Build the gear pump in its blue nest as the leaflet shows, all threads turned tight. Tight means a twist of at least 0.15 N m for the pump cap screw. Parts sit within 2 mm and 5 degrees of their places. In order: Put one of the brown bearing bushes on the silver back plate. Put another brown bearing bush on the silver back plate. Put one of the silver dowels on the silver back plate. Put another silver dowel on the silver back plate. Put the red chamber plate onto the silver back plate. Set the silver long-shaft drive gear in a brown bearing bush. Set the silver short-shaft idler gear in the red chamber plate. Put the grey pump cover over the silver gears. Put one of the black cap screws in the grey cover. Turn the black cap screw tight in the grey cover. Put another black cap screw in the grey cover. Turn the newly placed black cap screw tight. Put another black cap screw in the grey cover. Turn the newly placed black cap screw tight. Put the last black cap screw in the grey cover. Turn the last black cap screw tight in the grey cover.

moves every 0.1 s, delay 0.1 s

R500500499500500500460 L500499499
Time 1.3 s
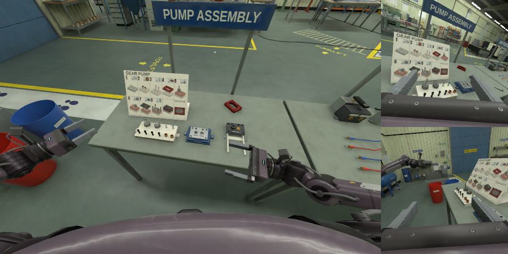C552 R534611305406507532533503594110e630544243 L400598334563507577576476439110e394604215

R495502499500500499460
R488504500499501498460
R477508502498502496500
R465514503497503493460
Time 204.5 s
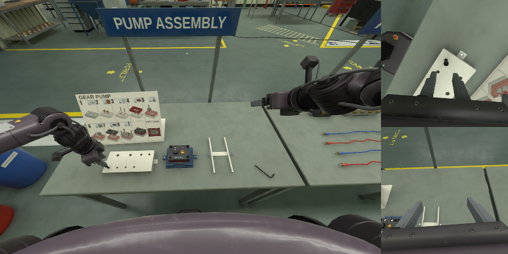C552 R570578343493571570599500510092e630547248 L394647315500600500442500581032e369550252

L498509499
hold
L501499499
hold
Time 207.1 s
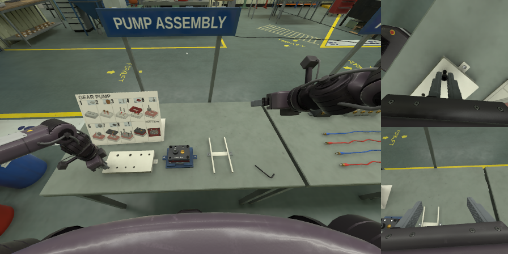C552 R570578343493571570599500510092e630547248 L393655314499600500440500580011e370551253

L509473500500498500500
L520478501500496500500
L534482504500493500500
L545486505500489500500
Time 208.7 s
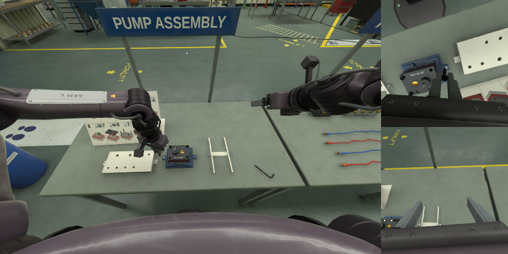C552 R570578343493571570599500510092e629547248 L467634321500600499405500530011e402539298

L522511502
L507513500501498499500
L499509499
L498503498
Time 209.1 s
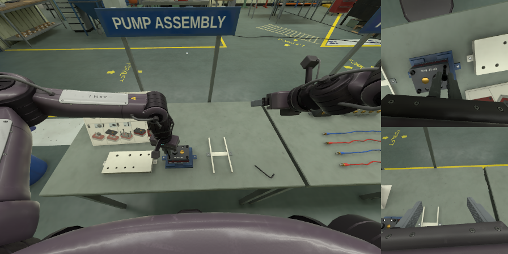C552 R570578343493571570599500510092e629547248 L473639322500600500403500525011e408542301

hold
hold
L500504499
L499509499
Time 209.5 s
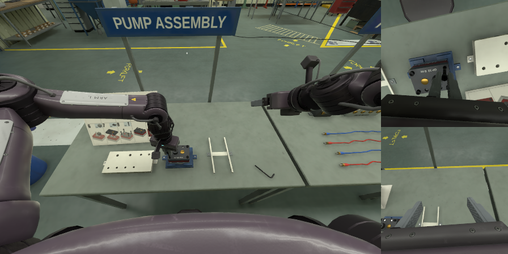C552 R570578343493571570599500510092e629547248 L473639322500600500403500525011e408542302

L499513499e506504503
L498514499
L499513499
L499513498
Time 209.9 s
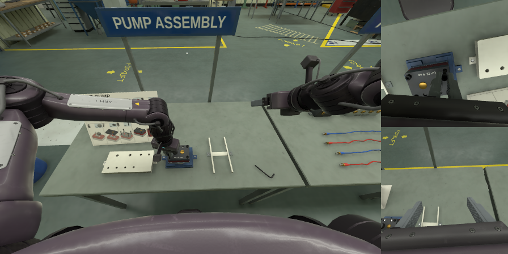C552 R570578343493571570599500510092e629547248 L473645322500600500403500525011e409545303

L499512498500500500500
L499511498
L499506499
hold
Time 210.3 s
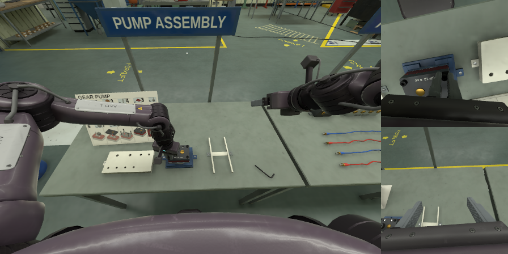C552 R570578343493571570599500510092e629547248 L473650322500600500403500525011e410547303

hold
hold
L500501499500523500500
L500501499500547500500e505490502
L500501499500555499500
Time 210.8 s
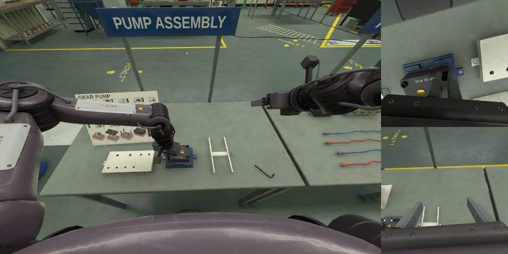C552 R570578343493571570599500510092e629547248 L473650322500600500408500538011e410547304

L500501499500555500500e509487503
L500501499500555500500
L500501499500556499500e510487502
L500501499500556499500
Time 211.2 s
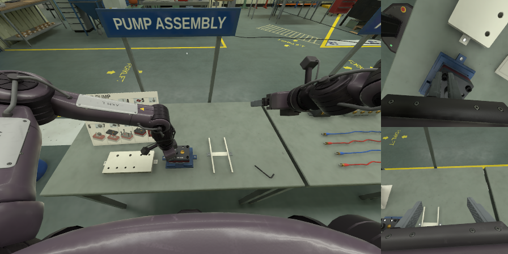C552 R570579343493571570599500510092e629547248 L473650322500600500476500597011e414540304

L500501499500555500500
L500501499500555500500e510485501
L500501498500555499500e507494501
L500501498500555499500e503501501
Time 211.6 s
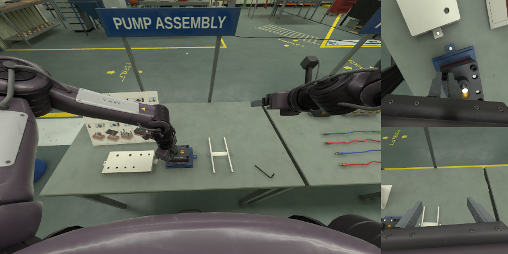C552 R570578343493571570599500510092e629547248 L473650322499600500547500588011e417535305

L500501498500556499500e501504501
L500501498500556499500
L500501498500555500500e502501501
L500501498500555500500e500506501
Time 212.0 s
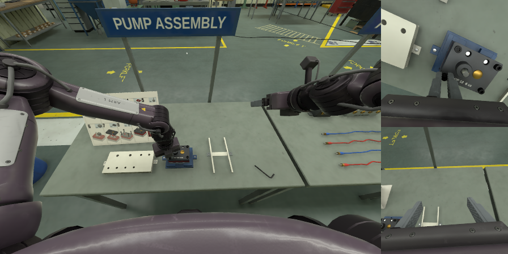C552 R570579343493571570599500510092e629547248 L473650322500600500599500514011e418534305

L500501498499555500500e498502500
L499500498499555499500e500501500
L499500498500556499500e501499500
L499500498500556500500e501501501
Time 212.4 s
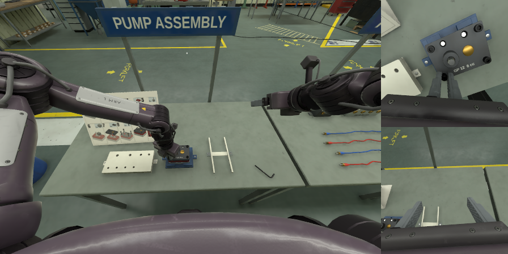C552 R570578343493571570599500510092e629547248 L473650322500600500577500436011e417534304

L499500498500555500500e502501501
L499500498500554500500e501504501
L499500498500555500500
L499500498499555500500e502501501
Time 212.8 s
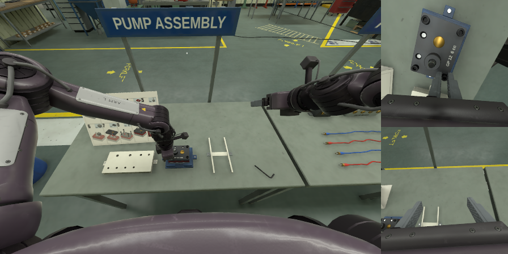C552 R570579343493571570599500510092e629547248 L473650322500600500514500401011e417535304

L499500499500555500500
L499500499500555499500
L499500499500551500510
L499500499500531500507
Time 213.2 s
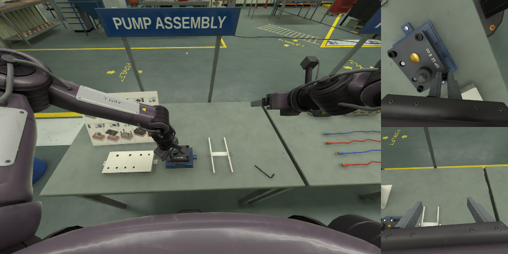C552 R570579343493571570599500510092e629547248 L473650322500600500436500423011e419532304

L499500499500511500500
hold
L499500499500496500500
L499499499500476500500
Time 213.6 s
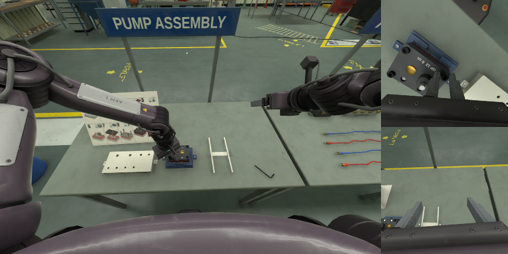C552 R570579343493571570599500510092e629547248 L473650322500600500417500444018e421530304

L499499499500456500500
L499500499500447500500
L499500500500445500500
L499499499500445500500
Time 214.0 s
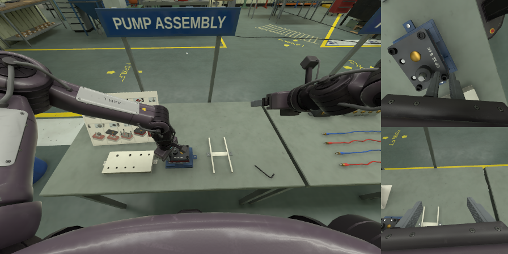C552 R570579343493571570599500510092e629547248 L473650322500600499468499405018e416537304

L499499499500445500500
L499499499501445500500
L499500499500445500500e497512500
L499500499500446500500
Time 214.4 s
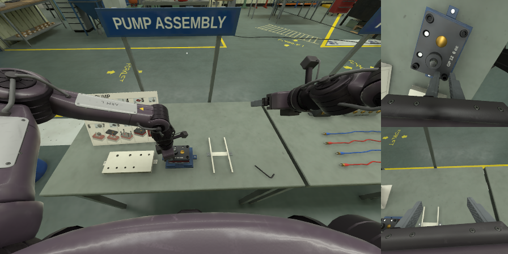C552 R570579343493571570599500510092e629547248 L473650322500600500549500413018e412543304

L499499499500446501500
L499500499500445500500
L499500499500445500500
Re500500502 L499499499500445500500e498511499
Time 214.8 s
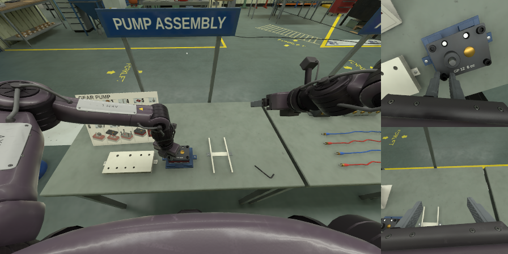C552 R570579343493571570599500510092e629547248 L473651322500600499598500478018e409549303

L500499499501445501500
L500499499500445501500
L499499499500445500500
L498500499500446500500e499508499
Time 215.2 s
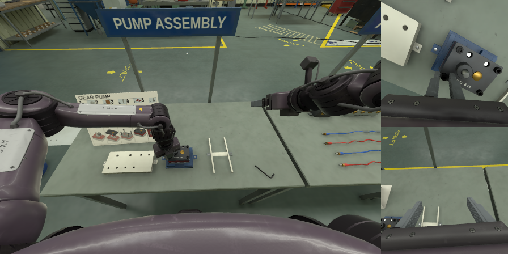C552 R570579343493571570599500510092e629547248 L473650322500600499587501549018e409553303

L499500498500446500500e502499501
L499499499501445500500
L499499499500445500500e502500501
L499500499500445500500e503496502
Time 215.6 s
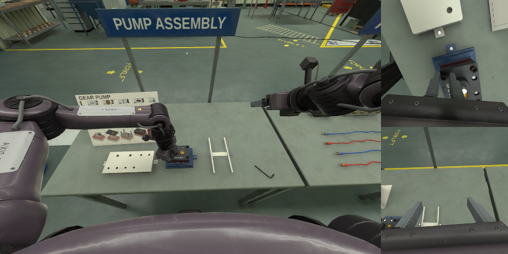C552 R570579343493571570599500510092e629547248 L473651322500600500512500599018e408555302

L500499500500445500500
L500499498500445500500e502501501
L498499499500445500500e502498501
L499499499500445500500
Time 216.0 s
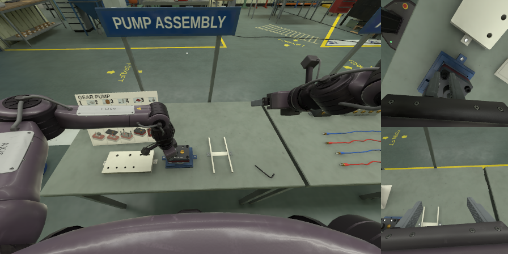C552 R570578343493571570599500510092e629547248 L473650322500600500434500575018e408554302

L499500499500449500500
L499500499500469500500
L499500499500489500500
hold
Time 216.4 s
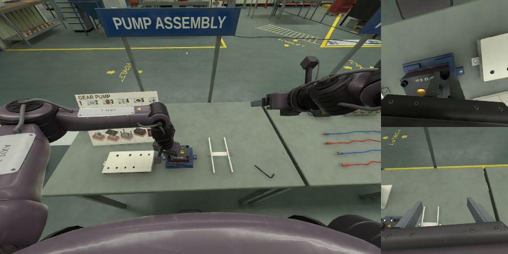C552 R570579343493571570599500510092e629547248 L473650322500600500404500527018e407557302

hold
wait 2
L498499498
L497499498
hold
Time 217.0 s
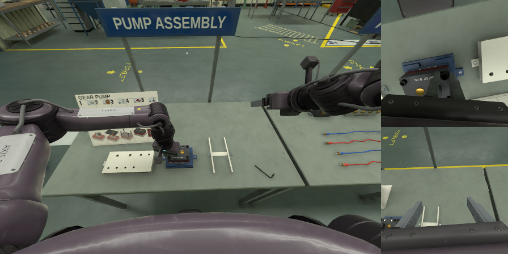C552 R570579343493571570599500510092e629547248 L473650322500600500403500525018e407557301

hold
hold
L499500499500500500481
hold
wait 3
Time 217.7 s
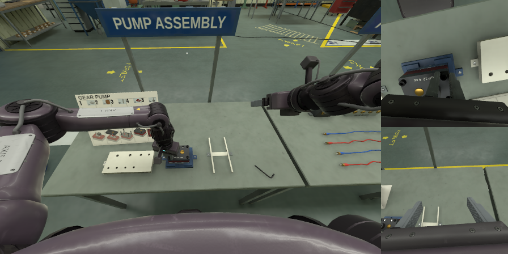C552 R570579343493571570599500510092e629547248 L473650322500600499403500525013e407557301

hold
L498499499500512500500
L498499499500535500500e504490503
L498499499500550500500
